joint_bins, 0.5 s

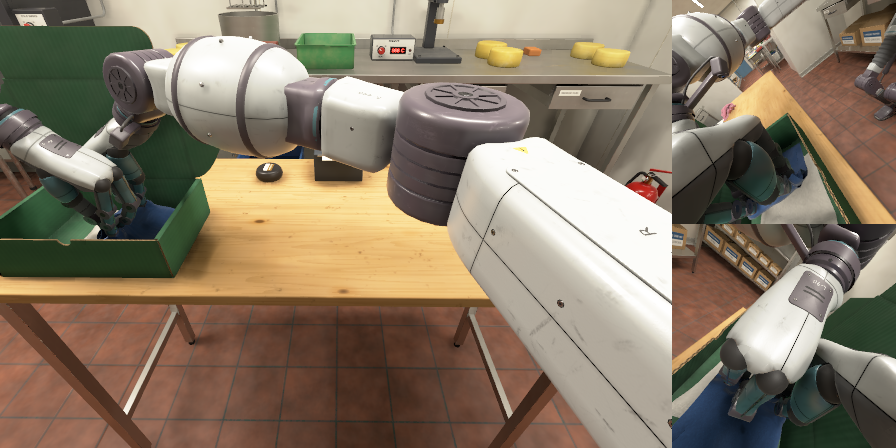R joints 127 -7 -88 59 95 -54 -20, 799 395 70, 14 0 -99, 13 99 2, 0, tips 21 46 154, 30 62 155, 5 59 154. L joints 109 68 -64 93 117 -82 -68, 715 389 69, 8 0 -100, 0 100 0, 0, tips 17 -46 153, 30 -60 154, 6 -62 154. Torso joints 291. Base. Head 0 37. Camera 262 0 414, 80 0 -60, 0 -100 0

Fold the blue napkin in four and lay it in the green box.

123 118 128 115 125 130 124 0 128 128 128 128 128 128 128 128 128 122 131 129 122 129 128 117 0 128 128 128 128 128 128 128 128 128 128 128 128 128 128 128
